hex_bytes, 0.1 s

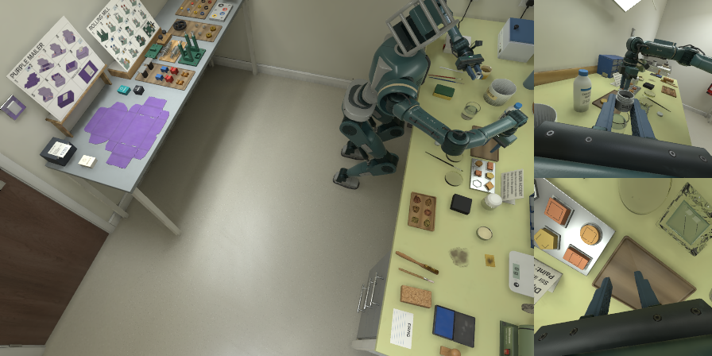R 947 1327 827, 0 100 0, -50 0 87, 38. L 934 1209 1160, 12 6 -99, -99 0 -12, 24. Base. Camera 2184, -7 88 47, 100 8 0

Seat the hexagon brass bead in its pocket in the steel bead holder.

70B88E8047FC7F88C8A88800800800800800800FFB800800800
